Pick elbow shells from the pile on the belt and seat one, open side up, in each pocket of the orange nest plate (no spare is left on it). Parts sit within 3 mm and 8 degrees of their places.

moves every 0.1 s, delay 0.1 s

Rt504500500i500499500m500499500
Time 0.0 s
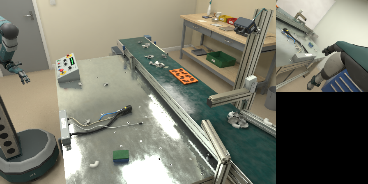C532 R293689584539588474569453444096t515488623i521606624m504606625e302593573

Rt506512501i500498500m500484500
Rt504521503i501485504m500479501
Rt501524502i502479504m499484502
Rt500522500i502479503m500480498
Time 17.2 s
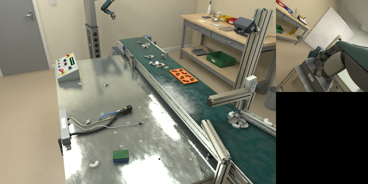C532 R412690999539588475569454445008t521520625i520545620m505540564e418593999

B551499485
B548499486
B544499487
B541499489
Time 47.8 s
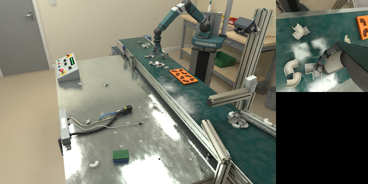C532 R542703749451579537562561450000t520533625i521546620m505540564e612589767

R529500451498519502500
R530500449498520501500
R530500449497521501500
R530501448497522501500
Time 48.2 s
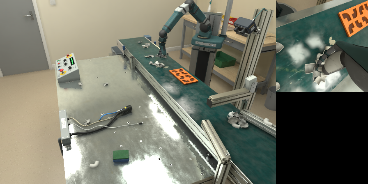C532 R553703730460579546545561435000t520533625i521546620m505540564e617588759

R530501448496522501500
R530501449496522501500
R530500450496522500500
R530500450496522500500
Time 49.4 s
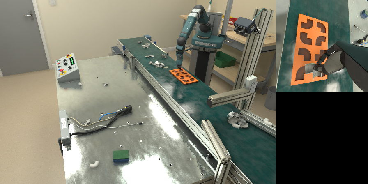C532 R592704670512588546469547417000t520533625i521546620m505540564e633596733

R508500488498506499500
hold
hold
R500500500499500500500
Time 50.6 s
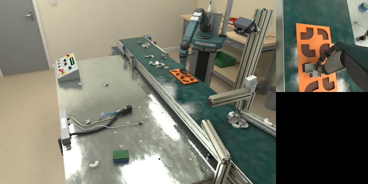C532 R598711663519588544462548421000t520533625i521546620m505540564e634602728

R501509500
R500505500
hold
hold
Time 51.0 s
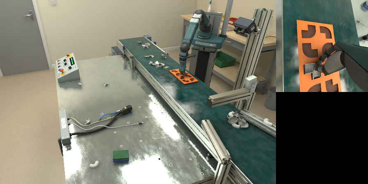C532 R599715663519588544463548421000t520533625i521546620m505540564e633604727

hold
Rt501496500i500499499
Rt502497499
Rt503498499i500500499
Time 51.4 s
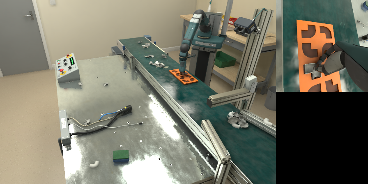C532 R599715663519588544463548421000t520532625i521545620m505540564e633604727

Rt502498499
Rt500495500
Rt498493501i500500501
Rt497493501
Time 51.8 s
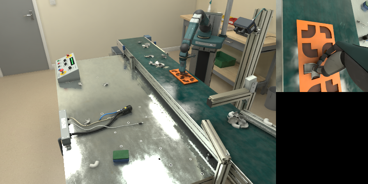C532 R599715663519588544463548421000t522528625i521545619m505540564e633604727

Rt497497500
hold
hold
R499500498t499501500
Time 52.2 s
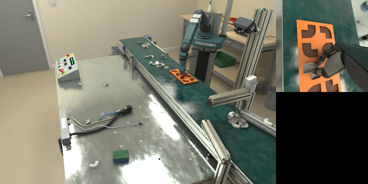C532 R599715663519588544463548421005t519523625i521545620m505540564e633604727

R498498496
R499489497
R501483500501500499500t500501500
R503486506503500498500
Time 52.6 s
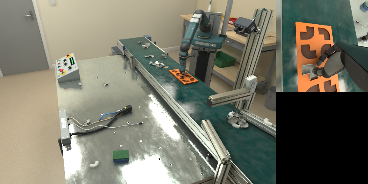C532 R598712662519588544463548421005t518523625i521545620m505540564e633604727

R505495511506500497500
R508502517508500495500
R509505518509500495500
R507505513506500496500
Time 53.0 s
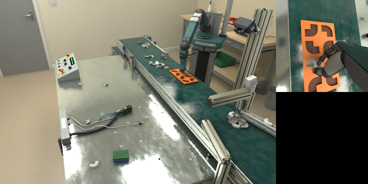C532 R601710668523582552465557425004t518524625i521545620m505540564e633603728

R503506505
R501508502
R500510501
R500509502
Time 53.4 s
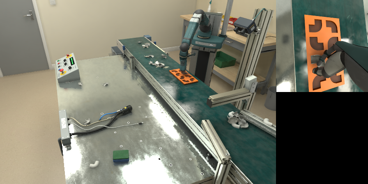C532 R602713670525580555467560428004t518524625i521545620m505540564e633604727

R501506502
R501505503i500503501
R501503502i500503502
R501495501i500504502
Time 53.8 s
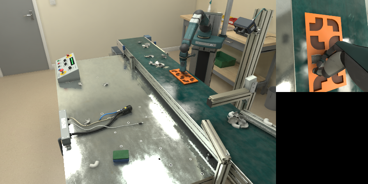C532 R602715671525580555467560427001t518524625i520540617m505540564e633605727

R499487501500500500500
R490481501497502502500
R481479502494503504500
R477482503493504504500
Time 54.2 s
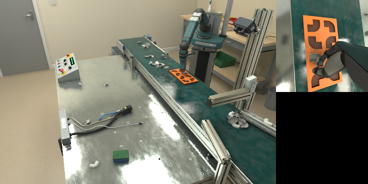C532 R600710671525582552464558426003t518524625i520544619m505540564e633602729

R479486502494504504500
R487492501496503503500
hold
R499499500
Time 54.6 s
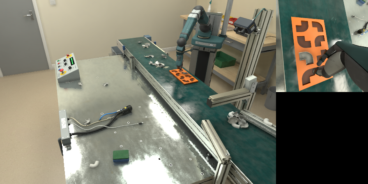C532 R593705671523586545458550424003t518524625i520544619m505540564e632597733

hold
R501501499501499500500
R510505491503497498500
R520509482505494497500
R528514475507493496500
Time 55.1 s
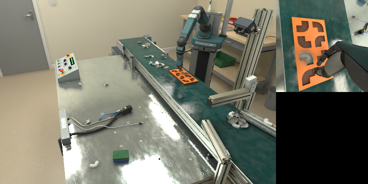C532 R594705670523586546460552424003t518524625i520544619m505540564e632598732

R529516475507493496500
R519516483505495497500
R508515493
R501512500
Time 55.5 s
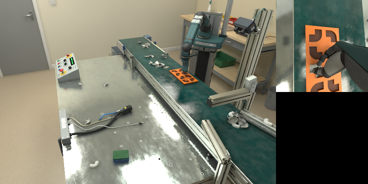C532 R605711661523580556470560426003t518524625i520544619m505540564e635609723

R499507503
R499503504
R499501504
R499500504500501500500
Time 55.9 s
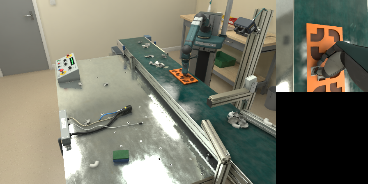C532 R605715662523580556470561426003t518524625i520544619m505540564e634610723

R499500503
R499499502
R500497500
R500491499
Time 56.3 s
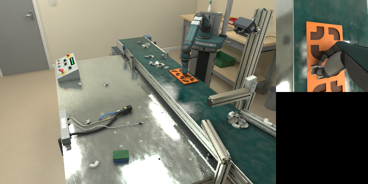C532 R605715663523579556470561426003t518524625i520544619m505540564e634610723

R498485500499500500500
R488482509497503502500
R477482518494506503500
R472485523493507504500
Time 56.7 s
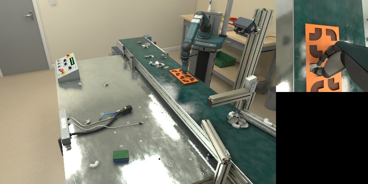C532 R603710664523581554468559426003t518524625i520544619m505540564e634606725

R474488521493506504500
R484493513496504503500
hold
hold
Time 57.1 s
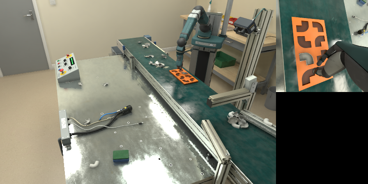C532 R593705672523586545459550424003t518524625i520544619m505540564e632597733

hold
R495500508500506500500
R490499519499514499500
R483499533499525498500
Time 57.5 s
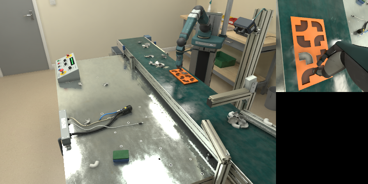C532 R592705672524586544457550425003t518524625i520544619m505540564e631597734

R478500544498533498500
R475500550498538498500
R475500552498540497500
R476500552498540497500
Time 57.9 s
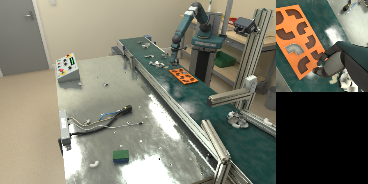C532 R585705688542586527430550449003t518524625i520544619m505540564e628590743

R477500553498540498500
R478500553497540498500
R479500553497540498500
R480500552497540498500
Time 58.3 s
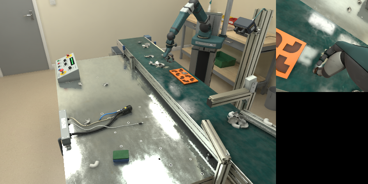C532 R575705708552585495415552494003t518524625i520544619m505540564e624585755

R480501552497539498500
R481500552497539498500
R482500551497540498500
R482500550497540499500
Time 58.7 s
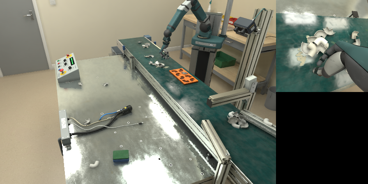C532 R567705728543583464426555539003t518524625i520544619m505540564e622581766

R483501549497539499500
R483501549497538499500
R483501548497538499500
R483501547497538499500
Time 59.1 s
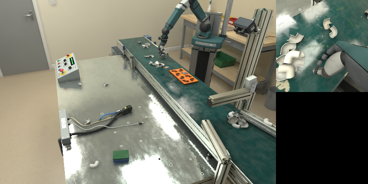C532 R559705747517580443458558570003t518524625i520544619m505540564e621579775

R483500546497538499500
R483500544497537500500
R484501542497535500500
R487501533498527500500
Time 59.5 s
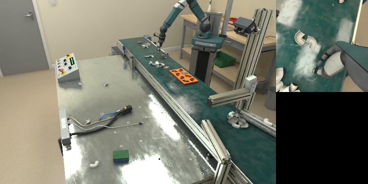C532 R551705765484577439500562578003t518524625i520544619m505540564e619579783

R491500523498519500500
R496500512499510500500
hold
hold
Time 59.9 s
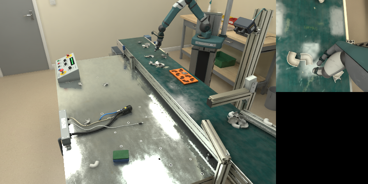C532 R546705775467576444523564573003t518524625i520544619m505540564e618580787

hold
R494505504500500497500
R488510508500501495500
R482516511500502493500
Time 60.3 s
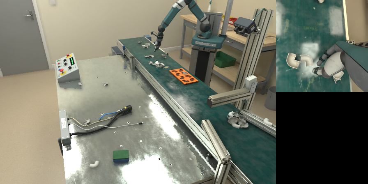C532 R545706776469577444525563573003t518524625i520544619m505540564e616581787

R481519512500502492500
R486519509500501494500
R493518505500500497500
R498515501500500499500
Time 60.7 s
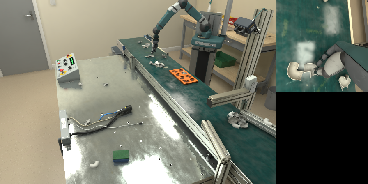C532 R538714780475580445532560573003t518524625i520544619m505540564e607590789

R499513499
R499509498
R499505497
hold
